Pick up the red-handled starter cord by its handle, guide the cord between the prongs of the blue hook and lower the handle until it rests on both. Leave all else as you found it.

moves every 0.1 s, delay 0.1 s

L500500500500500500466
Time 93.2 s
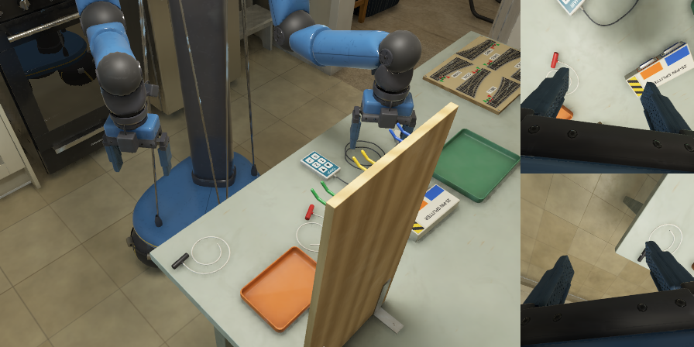C545 R440677420500600500599500489094e413633493 L565675435500600500599500489094e522640498

L498501500500502500500
L495502499500505500500
L492503498500509500500
L489505497500513500500
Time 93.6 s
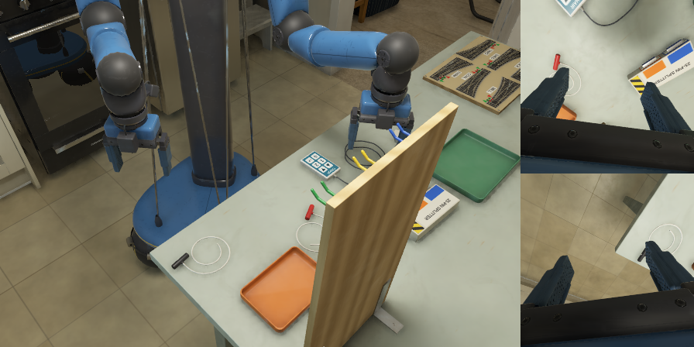C545 R440677420500600500599500489094e413633493 L564676435500600500599500483087e521640498

L487506496500515500500
L485507496500516500500
L485508496500517500500
L485508496500518500500
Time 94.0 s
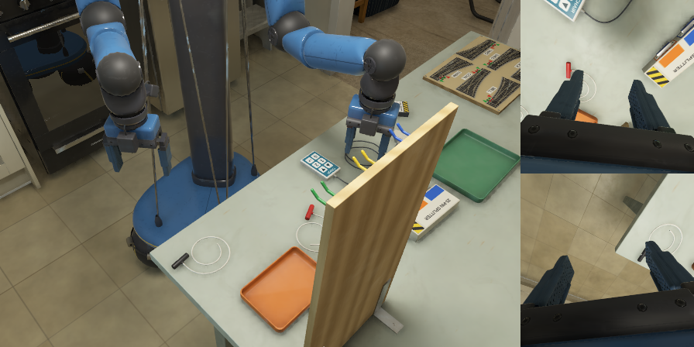C545 R440677420500600500599500489094e413633493 L557679433500600500592500461060e519641499

L485508496500518500500
L485509496500517500500
L485509496500517500500
L486509496499518500500
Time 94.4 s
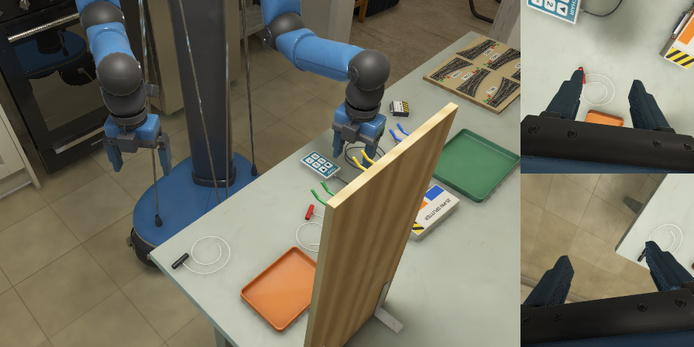C545 R440677420500600500599500489094e413633493 L552682431500600501580500440060e516642500

L486509496499518501500
L486510496500517501500
L486511496500517500500
L486511496500518500500
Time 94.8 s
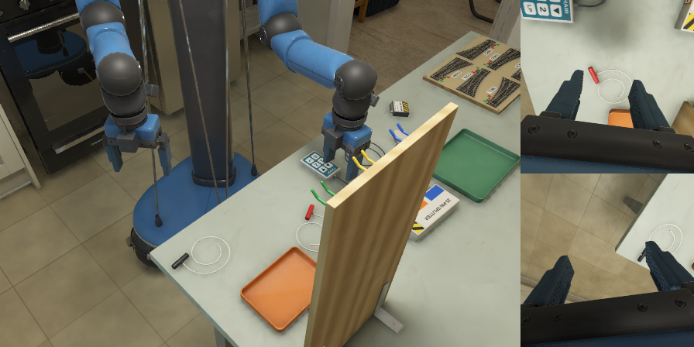C545 R440677420500600500599500489094e413633493 L545687429500600500558500419060e514642501

L487511496500518500500
L488512497500517500500
L488512497500517500500
L488512497500518500500
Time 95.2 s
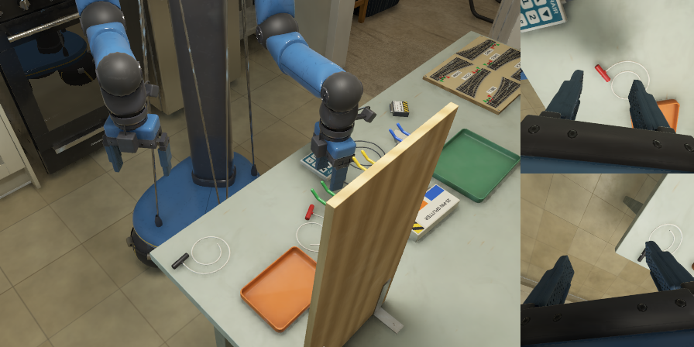C545 R440677420500600500599500489094e413633493 L539693428500600500534500406060e512643502

L490514497499518500500
L490514497499517500500
L491515498500517500500
L492515498500517500500
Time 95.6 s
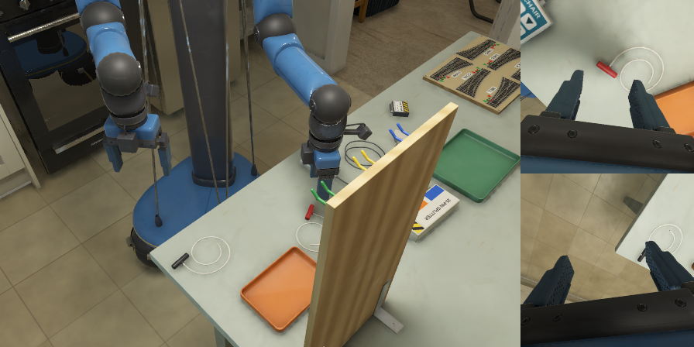C545 R440677420500600500599500489094e413633493 L534699426500600500507500400060e510643502

L493516498500517500500
L495516498500518500500
L496515499500517500500
L497514500500514500500
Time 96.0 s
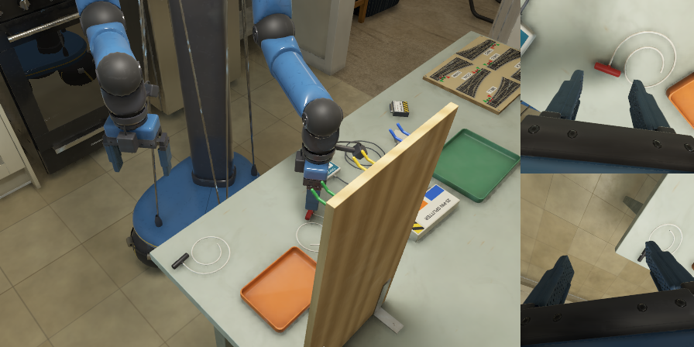C545 R440677420500600500599500489094e413633493 L532706425500600501480501402060e510643502

L499511500499511500500
L500507500499508500500
L500504500500505500500
L499502500
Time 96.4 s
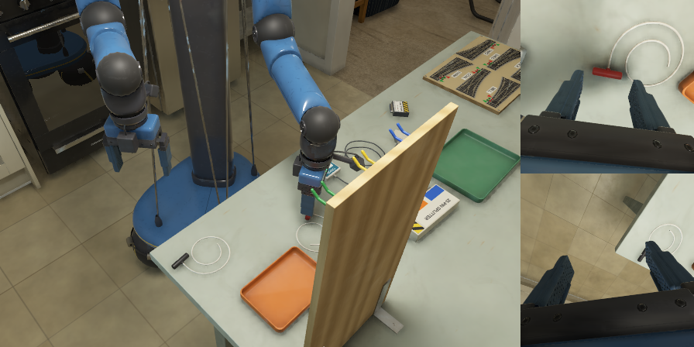C545 R440677420500600500599500489094e413633493 L531711425500600500465500406060e510643502

hold
hold
L500500500
L501507500
L501514500
